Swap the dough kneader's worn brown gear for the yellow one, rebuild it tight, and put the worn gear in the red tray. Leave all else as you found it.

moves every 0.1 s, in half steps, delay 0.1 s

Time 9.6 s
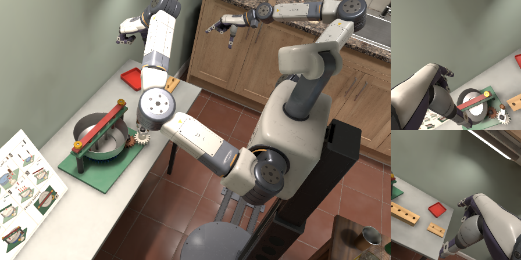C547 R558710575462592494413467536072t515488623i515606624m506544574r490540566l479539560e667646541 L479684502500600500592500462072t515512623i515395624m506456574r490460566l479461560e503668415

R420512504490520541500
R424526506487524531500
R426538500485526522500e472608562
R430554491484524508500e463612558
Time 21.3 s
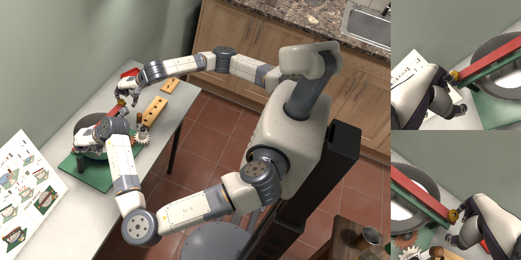C547 R473758508500600500407500537035t514515624i513586625m506544574r490541566l479539559e566715544 L451758447499600500593501464029t515486624i514427625m507457574r490460566l479461559e503727363

R531502467i502492500 L464500530i501496501
R542500493i502490500 L461496501i500496500
R544500514i501489500 L469498474i500496500
R532500539i499492500 L483498456i499496500
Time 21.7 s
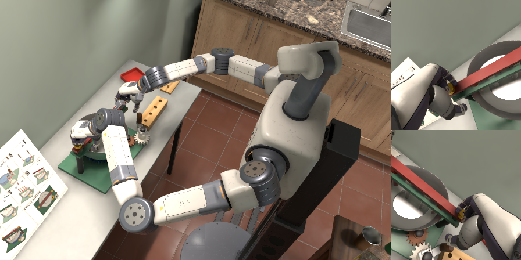C547 R478758503499600500407499535033t515514624i517580625m506544574r490541566l479539559e569716546 L445758451500600500593500463031t515485624i516423625m507457574r490460566l479461559e502726367

R514502555 L493500448e506492455
R487502549 L511502457i498505500
R464502530i499504500 L530502469i499508500
R459498500i499504500 L542502493i500507500
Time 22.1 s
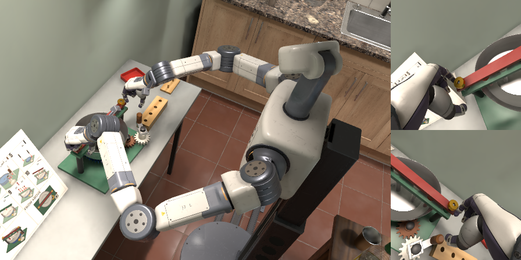C547 R479758512500600500407500536029t514514624i516574625m506544574r490541566l479539559e571716549 L444758443500600500593500464034t515486624i514416625m507457574r490460566l479461559e503725359

R469498474i499505500 L541500517i501507500
R483498456i500505500e471496477 L529500540i502505500
R495500450 L511500557i502502500
R511502457 L484502550i502498500
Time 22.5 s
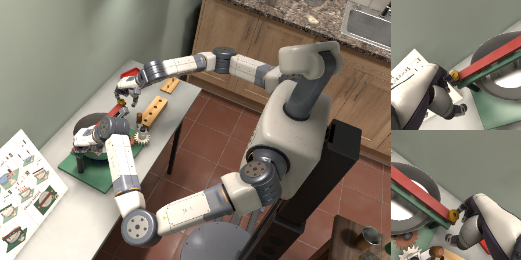C547 R473757508500600500407500537035t515515624i513586625m506544574r490541566l479539559e566715544 L451758447500600500593501464029t515486624i515426625m507457574r490460566l479461559e503727362

R530502469i502492500 L464500530i500496500
R542500492i502490500 L461498499
R546500515i501489500 L471496475i499497500
R533500540i499491500 L483496458
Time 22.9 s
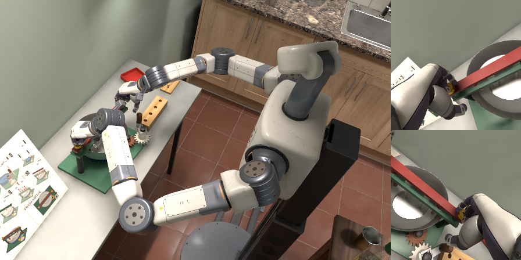C547 R478757503499600500406499535033t515514624i517581625m506544574r490541566l479539559e569716546 L445758451500600500593500464031t515485624i516421625m507457574r490460566l479461559e501726367

R513502557i498496500 L493498449
R486502550i498501500 L512502455
R464502530i498504500 L530502469i499508500e510498461
R460498498i499505500 L540502493i501509500
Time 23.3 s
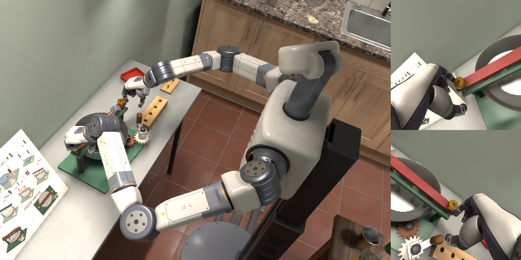C547 R479758512500600500407500536029t514515624i516574625m506544574r490541566l479539559e571716549 L445758443500600500593500464034t515485624i514416625m507457574r490460566l479461559e503725359

R469498474 L541498515i501508500
R484500459i501504500e472496478 L531500541i502505500
R496500451i502500500 L513502557
R513500458i503495500 L484502550
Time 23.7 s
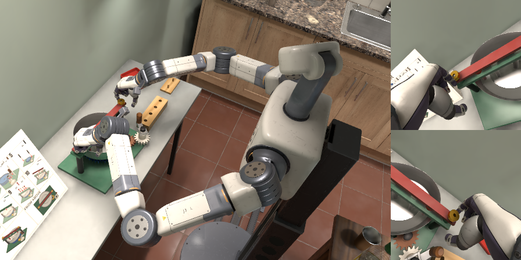C547 R473757507500600500407500537035t514515624i514586625m506544574r490541566l479539559e566715544 L451758448500600500593500464029t515486624i515426625m507457574r490460566l479461559e503726362

R529502466i502492500 L464500530i500496501
R542502492i501490500 L461498499i500496500
R544500514i500490500 L471498475
R533500542i499492500 L483498456i499497500
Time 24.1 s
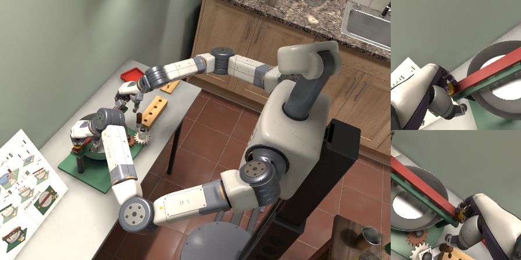C547 R479757503499600500407499535031t515514624i517578625m506544574r490541566l479539559e569716546 L444758450500600500593500463032t515485624i516420625m507457574r490460566l479461560e501725367

R513500557 L495500450
R488502551i498502500 L512500455i498505500
R464502530i498505501 L529502471i499508500
R448500505i499505500 L540502493i500509500
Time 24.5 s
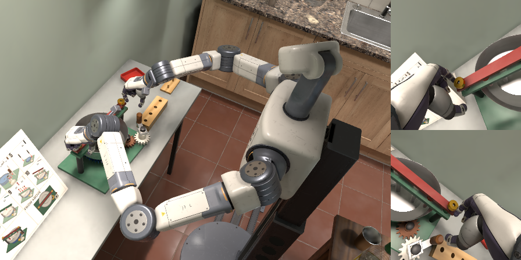C547 R479758512500600500407500536029t514514624i516574625m506544574r490541566l479539559e571716549 L445757443500600500593501464035t515486624i514414625m507457574r490460566l479461559e503725359

R443498485 L541500515i501510500
R457500482i500503500e462490471 L532500539i502509500e495502522
R480500492e482492486 L516502556i502505500
L488502551i502499500
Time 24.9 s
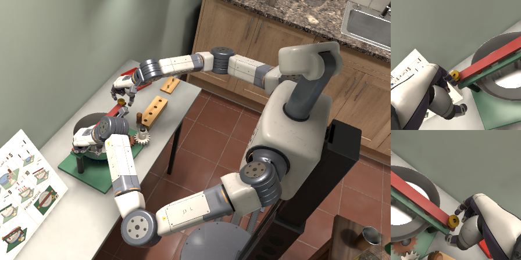C547 R469757510500600500407500536032t515515624i515579625m506544574r490541566l479539559e564714543 L451757446499600500593501464028t515486624i514427625m507457574r490460566l479461559e503726362

L463502537i501496500
L447500508i500495500
L441500485
L457498478
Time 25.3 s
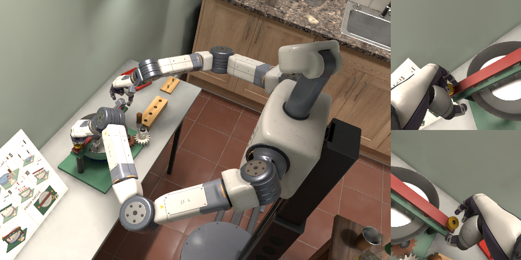C547 R469758511500600500407500536032t515515624i515579626m506544574r490541566l479539559e564714543 L443758452500600500593500464030t515485624i515423625m507457574r490460566l479461560e501724368

L479500487i500498500
hold
hold
hold
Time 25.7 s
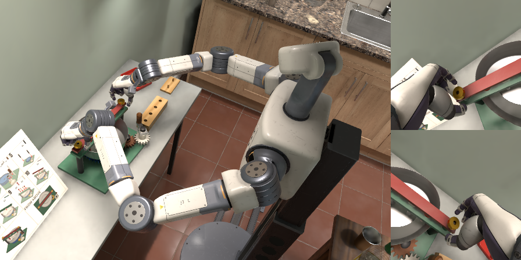C547 R469757510500600500407500536032t515515624i515579626m506544574r490541566l479539559e565714543 L439758450500600500593500464032t515485624i515421625m507457574r490460566l479461560e501724368

L518500494
L532500485
L527500472
L515500463
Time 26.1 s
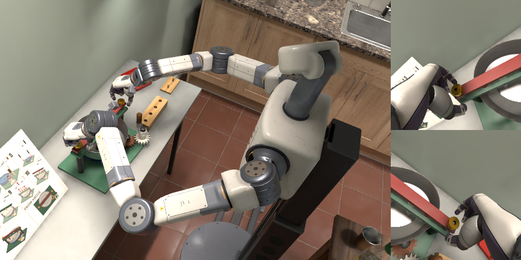C547 R469757510500600500407500536032t515515624i515579626m506544574r490541566l479539559e565714543 L443758448499600500593501464034t515485624i515417625m507457574r490460566l479461560e502725364

L521500465i500506500
R503498497 L533500477i500509500
R518498492 L540500502i500510500
R531498487 L539500525i501510500
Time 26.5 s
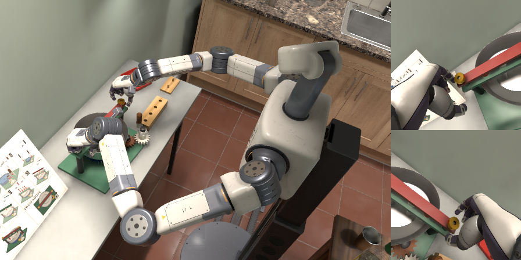C547 R470757509500600500407500536032t515515624i515579626m506544574r490541566l479539559e565715544 L448758442499600500594501465032t515486624i514420625m507457574r490460566l479461560e504726358

R527500477 L526500547e492500531
R516502467 L504500558
R518502466i501493500 L475500544i501497500
R533500472i502489500 L461500521i500495500
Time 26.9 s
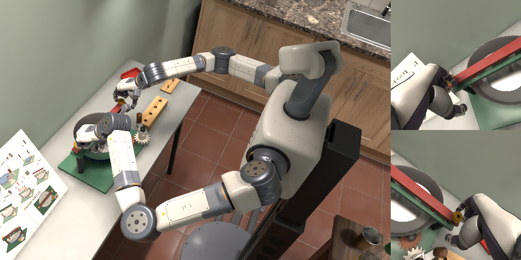C547 R474757505499600500407499536036t515515624i514588625m506544574r490541566l479539559e566716544 L450758451500600500593500464029t515486624i515426625m507457574r490460566l479461560e502726366

R543500496i501487500 L463498489
R541500521i500486499 L476496469
R525500549i499492499 L487496453i499498500
R503500555 L496498451i498503500
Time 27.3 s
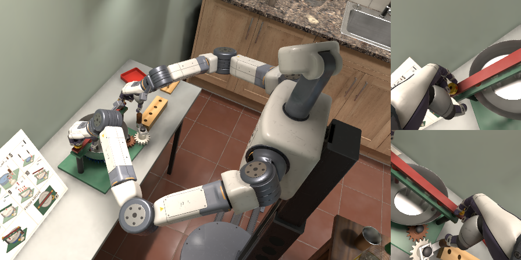C547 R481757506499600500407499536029t515514624i516574625m506544574r490541566l479539559e571716548 L444758449500600500593500463034t515485624i517416625m507457574r490460566l479461560e502725364

R476498538i499502500e501488507 L517500459i498507500
R461496516i499505501e480488490 L535500473i499510500
R461496490i499506501e468492478 L544500499i500511500
R474500470i500505500 L540500523i502510500
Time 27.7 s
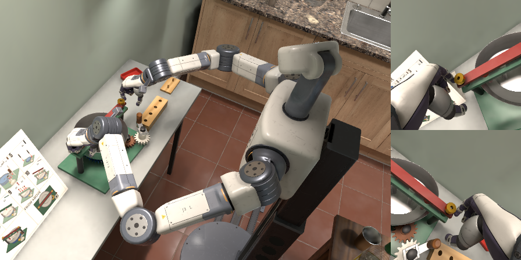C547 R476757512500600500407500536030t514515624i515576625m506544574r490541566l479539559e569714547 L447757442500600500593500464033t515486624i513418625m507457574r490460566l479461560e504725358

R486502455i501503500 L525502545i502505500
R499502450 L503502555
R517502459i503494500 L477502540i501497500
R535500473i502491500 L462498519i500495500
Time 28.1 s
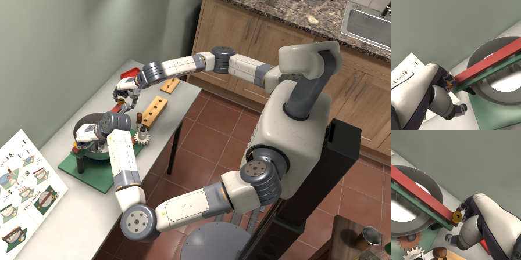C547 R473757505500600500407500537036t514515624i514587625m506544574r490541566l479539559e566715544 L450758451500600500593500464029t515486624i515426625m507457574r490460566l479461560e502726366

R544500499i501489500 L465496490
R541500521i500489500 L476496469i499496500e498488478
R524502547i499493500 L487500453i499497500
R503502555 L496500451i498502500
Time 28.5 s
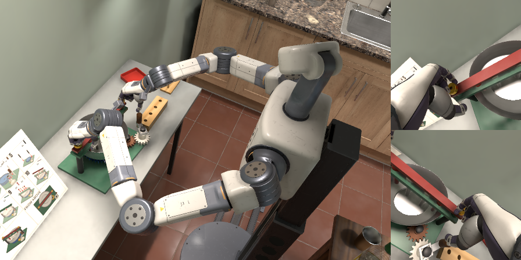C547 R481757505499600500407499536030t515514624i517574625m506544574r490541566l479539559e571716548 L444757449500600500593500463034t515485624i517416625m507457574r490460566l479461560e501724364

R479502541i498502500 L519502460i498506500
R461500521i498505500 L534502475i499509500
R463498491i499505500 L543502500i500508500
R474498470i500505500e469494476 L538500524i501508500
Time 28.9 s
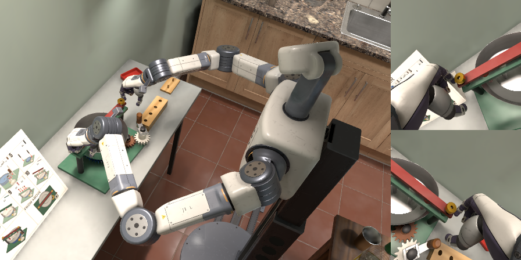C547 R475757512500600500407500536031t514515624i514577625m506544574r490541566l479539559e569715547 L448757442500600500593500464032t515486624i513421625m507457574r490460566l479461560e504725358

R488500456 L524500547i502504500
R499502454 L507500557
R518504462i502494500 L479502545i501497501
R535502478i501492500 L460500523i500496500
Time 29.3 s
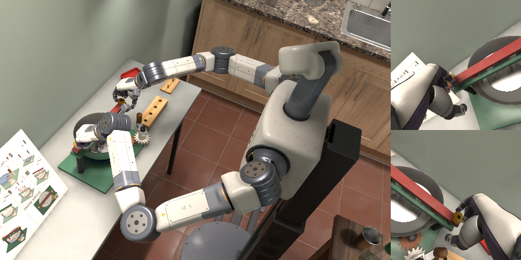C547 R473757505500600500407500536035t515515624i515585625m506544574r490541566l479539559e565716544 L450757450500600500593500464029t515486624i515425625m507457574r490460566l479461560e502726366

R542500502i500493500 L462498493i500496500
R538500524 L474498470i500496500
R522500546 L487500453i499496500
R502502553 L497500449
